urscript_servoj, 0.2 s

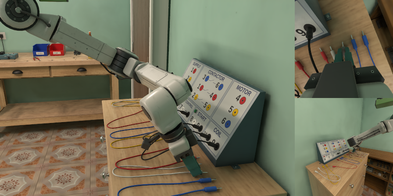R joints -17 61 92 94 -33 -78 -68, 808 -288 19, 49 -10 -87, -21 -98 0, 11. Torso joints 593. Base. Camera 544 -863 451, 20 92 -33, 98 -21 1
servoj([-0.3034, 1.0620, 1.6121, 1.6407, -0.5742, -1.3606, -1.1886])
rq_move(224)
set_torso([0.593])
set_base([0.000, 0.000, 0.0000])

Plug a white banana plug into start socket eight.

servoj([-0.3094, 1.0747, 1.5988, 1.6883, -0.5903, -1.4054, -1.1985])
rq_move(255)
set_base([0.000, 0.000, 0.0001])
